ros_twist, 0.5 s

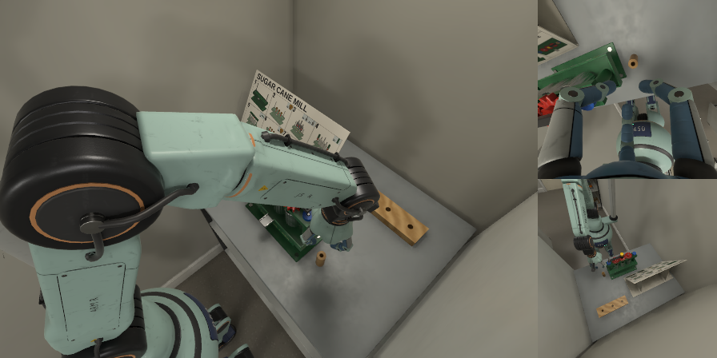R 428 -96 1036, 2 11 -99, -77 -63 -8, 39, tips 0 -27 146, 24 14 147, -24 13 147. Base. Camera 193 -245 1659, 32 48 -82, 77 -63 -7

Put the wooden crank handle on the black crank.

twist: {linear: {x: -0.003, y: -0.001, z: -0.178}, angular: {x: 0.02, y: 0.00, z: -0.11}}
gripper: {position: 0.039}
thumb: {thumb_x: 0.000, thumb_y: 0.000, thumb_z: 0.000}
index: {index_x: 0.000, index_y: 0.000, index_z: 0.000}
middle: {middle_x: 0.000, middle_y: 0.000, middle_z: 0.000}
cmd_vel: {linear: {x: 0.000, y: 0.000}, angular: {z: 0.000}}
